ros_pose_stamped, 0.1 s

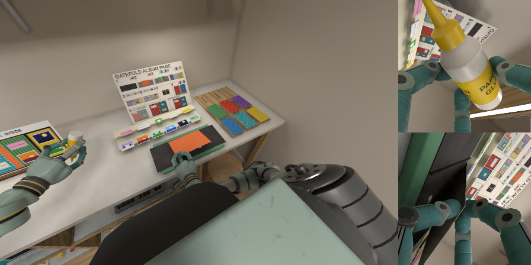R 435 -114 60, 96 -6 -28, 28 -1 96, 0, tips 0 -13 144, 6 0 145, -6 1 146. L 552 213 216, 85 -49 -19, 53 77 36, 34, tips 0 36 147, 18 -9 145, -15 -12 145. Base. Head -29 49. Camera 93 -36 610, 58 -32 -75, -48 -88 0
right_pose: {position: {x: 0.4348, y: -0.1144, z: 0.0601}, orientation: {x: 0.582, y: 0.548, z: 0.411, w: 0.439}}
right_gripper: {position: 0.0004}
right_thumb: {thumb_x: 0.0000, thumb_y: -0.0133, thumb_z: 0.1442}
right_index: {index_x: 0.0055, index_y: 0.0000, index_z: 0.1455}
right_middle: {middle_x: -0.0057, middle_y: 0.0009, middle_z: 0.1457}
left_pose: {position: {x: 0.5521, y: 0.2130, z: 0.2161}, orientation: {x: 0.338, y: 0.694, z: -0.047, w: 0.634}}
left_gripper: {position: 0.0343}
left_thumb: {thumb_x: 0.0000, thumb_y: 0.0358, thumb_z: 0.1468}
left_index: {index_x: 0.0183, index_y: -0.0092, index_z: 0.1446}
left_middle: {middle_x: -0.0148, middle_y: -0.0121, middle_z: 0.1446}
base: {forward: 0.0000, left: 0.0000, turn_left: 0.000}
head: {pan: -0.498, tilt: 0.850}

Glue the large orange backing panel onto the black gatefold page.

right_pose: {position: {x: 0.4329, y: -0.1134, z: 0.0514}, orientation: {x: 0.610, y: 0.574, z: 0.375, w: 0.398}}
right_gripper: {position: 0.0000}
right_thumb: {thumb_x: 0.0000, thumb_y: -0.0097, thumb_z: 0.1425}
right_index: {index_x: -0.0055, index_y: -0.0028, index_z: 0.1397}
right_middle: {middle_x: 0.0054, middle_y: -0.0027, middle_z: 0.1398}
left_pose: {position: {x: 0.5519, y: 0.2128, z: 0.2164}, orientation: {x: 0.339, y: 0.694, z: -0.046, w: 0.634}}
left_gripper: {position: 0.0191}
left_thumb: {thumb_x: 0.0000, thumb_y: 0.0119, thumb_z: 0.1379}
left_index: {index_x: 0.0173, index_y: 0.0006, index_z: 0.1420}
left_middle: {middle_x: -0.0092, middle_y: 0.0056, middle_z: 0.1377}
base: {forward: -0.0001, left: 0.0000, turn_left: 0.000}
